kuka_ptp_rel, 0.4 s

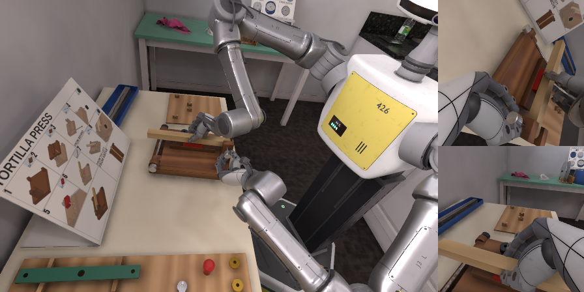R joints 100 46 -116 129 78 -99 -137, 559 -242 114, 48 -19 -86, -34 -94 2, 19, tips 16 33 134, 25 69 135, 7 69 135, -11 47 60. L joints 39 32 -51 107 -109 46 -72, 456 -130 106, -32 -94 -9, -63 14 77, 17, tips 16 -35 134, 26 -68 135, 7 -68 135, -12 -47 60. Torso joints 685. Base. Camera 751 352 663, -34 -65 -68, -93 33 15

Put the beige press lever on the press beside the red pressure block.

R: GRIP(5.6)
R: SET_thumb({thumb_x 2.0, thumb_y -26.0, thumb_z 10.0})
R: SET_index({index_x 1.3, index_y 12.5, index_z 4.7})
R: SET_middle({middle_x 1.1, middle_y 13.6, middle_z 6.0})
L: PTP_REL {A1 0.29, A2 -1.14, A3 -0.38, A4 -0.09, A5 -1.49, A6 0.20, A7 1.34}
L: GRIP(1.8)
L: SET_thumb({thumb_x 0.0, thumb_y -0.9, thumb_z 0.0})
